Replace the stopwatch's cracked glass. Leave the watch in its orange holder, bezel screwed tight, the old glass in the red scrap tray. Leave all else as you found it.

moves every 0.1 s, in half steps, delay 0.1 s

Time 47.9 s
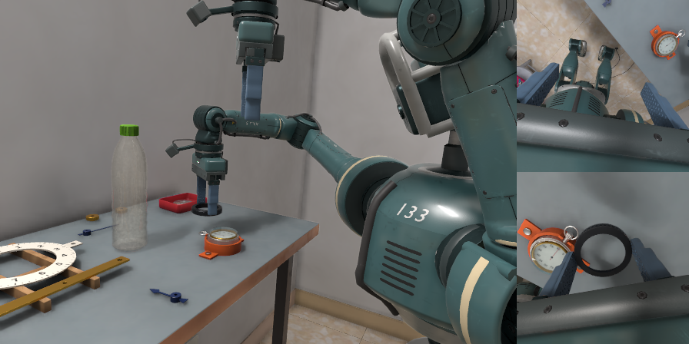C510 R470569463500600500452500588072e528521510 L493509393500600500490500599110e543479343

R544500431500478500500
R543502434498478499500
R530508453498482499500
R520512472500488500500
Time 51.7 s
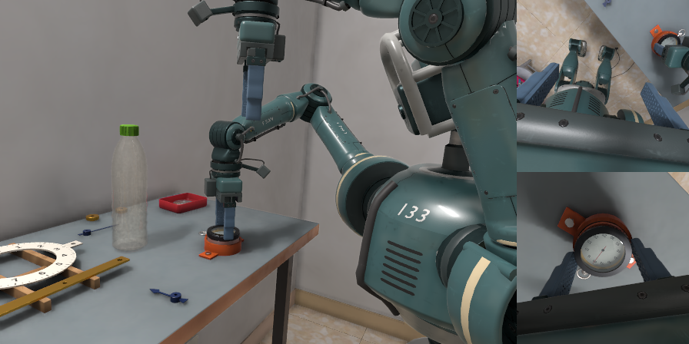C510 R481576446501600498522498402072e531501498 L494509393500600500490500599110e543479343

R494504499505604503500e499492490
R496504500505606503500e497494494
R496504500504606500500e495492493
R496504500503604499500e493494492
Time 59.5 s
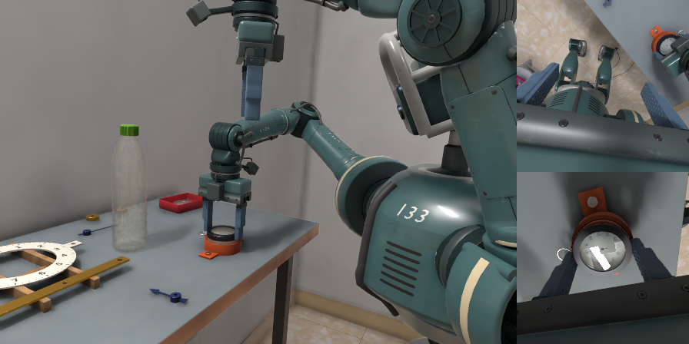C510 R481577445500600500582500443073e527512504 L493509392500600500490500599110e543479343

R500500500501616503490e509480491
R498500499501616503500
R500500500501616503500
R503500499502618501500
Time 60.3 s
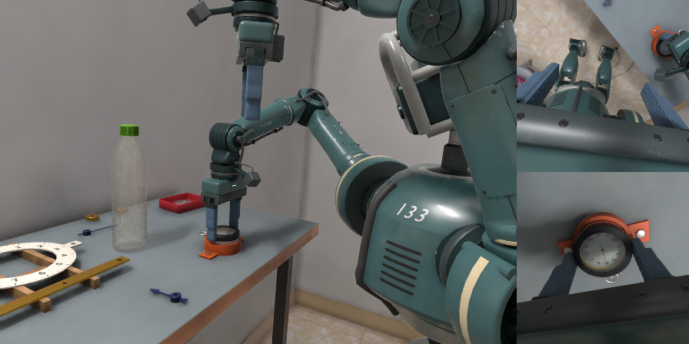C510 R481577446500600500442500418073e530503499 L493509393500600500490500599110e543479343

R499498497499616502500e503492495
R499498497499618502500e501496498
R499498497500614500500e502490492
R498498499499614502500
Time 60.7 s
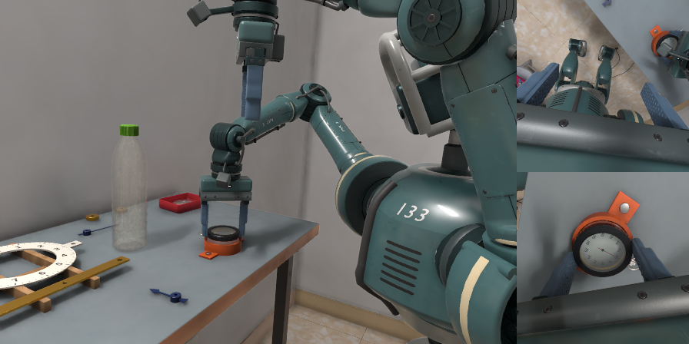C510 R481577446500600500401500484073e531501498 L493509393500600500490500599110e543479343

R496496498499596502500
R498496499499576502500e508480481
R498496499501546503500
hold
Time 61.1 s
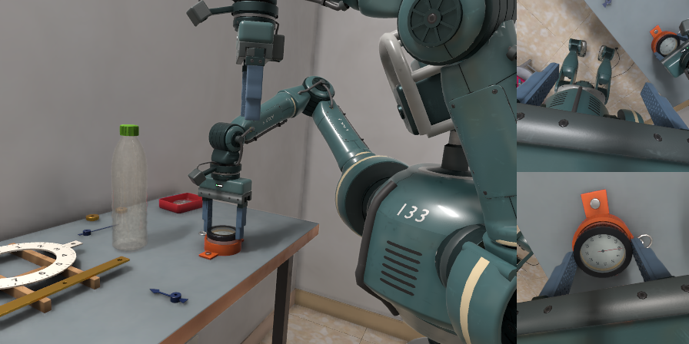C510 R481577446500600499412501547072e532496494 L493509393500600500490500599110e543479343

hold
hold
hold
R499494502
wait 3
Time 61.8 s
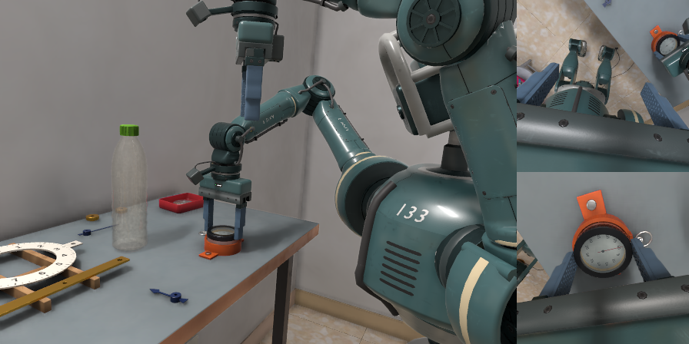C510 R481577446500600500414500551072e533496494 L493509393500600500490500599110e543479343

R498494499500512500511
hold
hold
R502500501
R502492501
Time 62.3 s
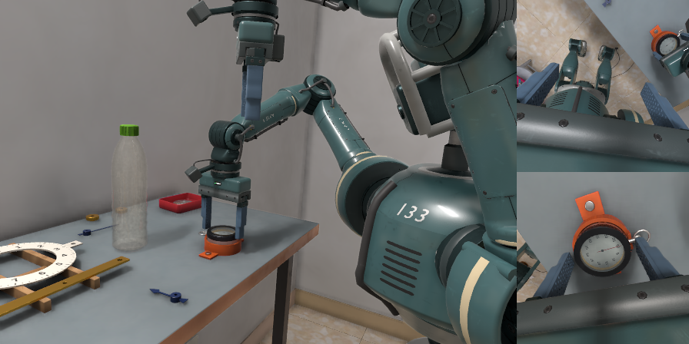C510 R481576446500600500416500554083e533495493 L493509393500600500490500599110e543479343

R502476501
R500458500
R500442500
R501436498e518492501
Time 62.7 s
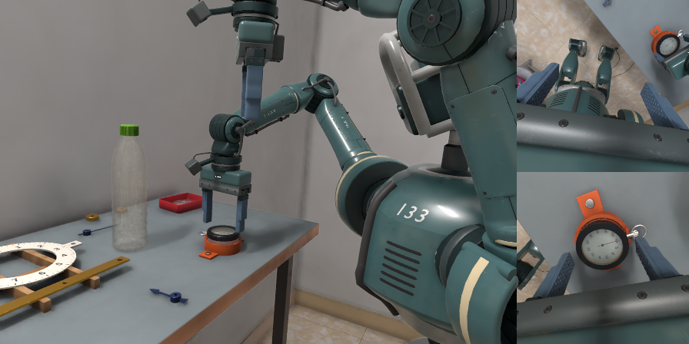C510 R481571446500600500417500555083e535494493 L493509393500600500490500599110e543479343

R500436500
R500444500
R500456500
R500472500
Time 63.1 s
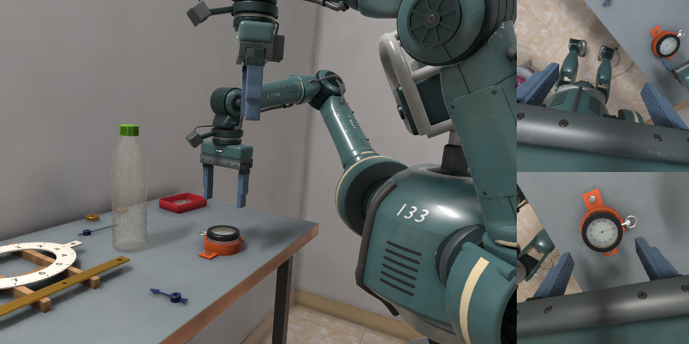C510 R481557446500600500417500555083e539492493 L493509393500600500490500599110e543479343

hold
hold
hold
hold
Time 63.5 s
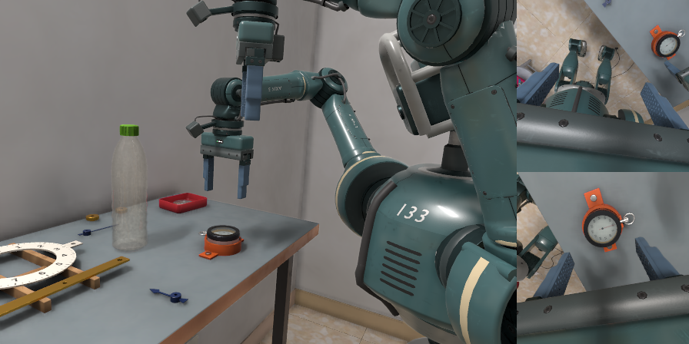C510 R481554446500600500417500555083e540491492 L493509393500600500490500599110e543479343

hold
R500504500
hold
hold
hold
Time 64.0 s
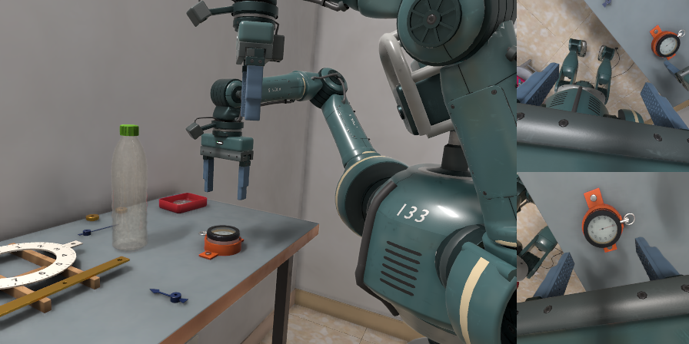C510 R481554446500600500417500555083e539491492 L493509393500600500490500599110e543479343

hold
hold
hold
hold
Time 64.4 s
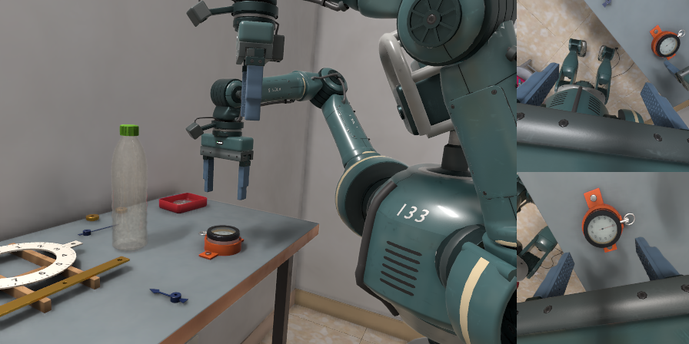C510 R481554446500600500417500555083e539491492 L493509393500600500490500599110e543479343

hold
hold
hold
hold
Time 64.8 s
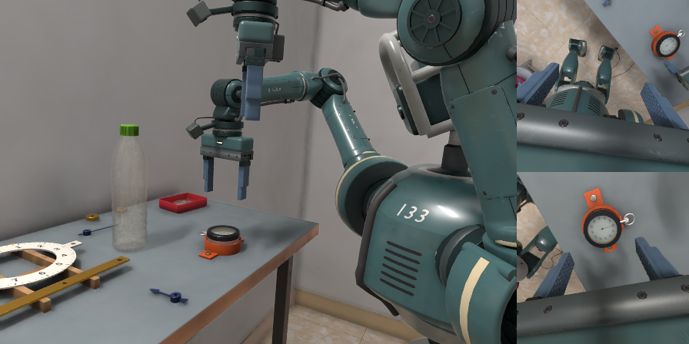C510 R481554446500600500417500555083e539491492 L493509393500600500490500599110e543479343

done
